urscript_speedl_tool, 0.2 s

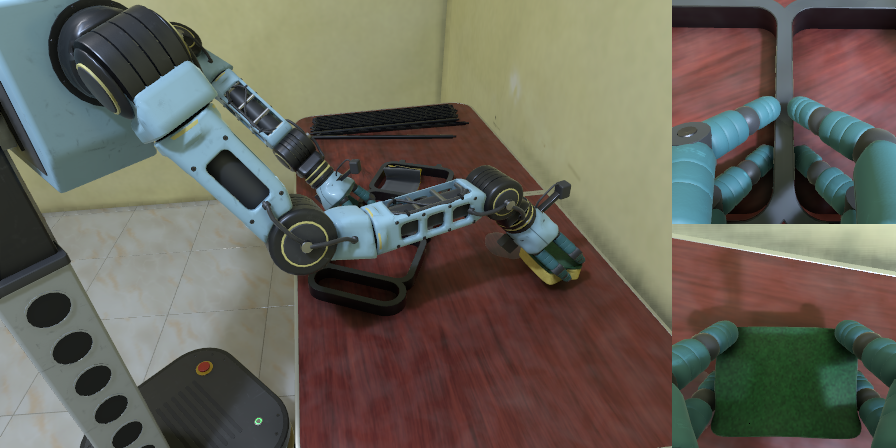R 356 538 624, 65 73 19, 29 -1 -96, 59, tips 19 -36 131, 19 39 131, -19 47 131, -19 -45 131. L 32 560 771, 66 69 -28, -39 0 -92, 4, tips 19 10 131, 19 -10 131, -19 -12 132, -19 12 132. Camera 1288, -4 58 81, 100 7 0

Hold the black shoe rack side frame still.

speedl(in_tool([-0.048, -0.041, 0.055, 0.00, 0.00, 0.00]), a=5) # right
rq_move(122) # right
set_thumb([0.000, 0.000, 0.000]) # right
set_index([0.000, 0.000, 0.000]) # right
set_middle([0.000, 0.000, 0.000]) # right
set_ring([0.000, 0.000, 0.000]) # right
speedl(in_tool([0.000, 0.000, 0.000, 0.00, 0.00, 0.00]), a=5) # left
rq_move(246) # left
set_thumb([0.000, 0.000, 0.000]) # left
set_index([0.000, 0.000, 0.000]) # left
set_middle([0.000, 0.006, 0.000]) # left
set_ring([0.000, -0.006, 0.000]) # left
